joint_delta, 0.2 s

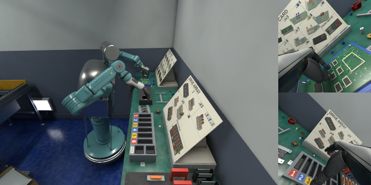R joints 84 119 -22 135 105 -88 47, 339 -419 240, 0 0 -100, 94 -35 0, 96, tips 15 -12 123, 21 106 124, 4 106 125. L joints 126 73 -110 125 65 -58 51, 539 294 44, 1 0 -100, -99 16 -1, 11, tips 15 -28 124, 15 -65 126, 7 -44 74. Torso joints 137. Base. Camera 238 -1116 701, 13 85 -52, 99 -17 -3

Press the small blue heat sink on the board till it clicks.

R501501500499501500499500t500500500i500500500 L517490518496527464511503t500500500i499494501m500500500 B500500500
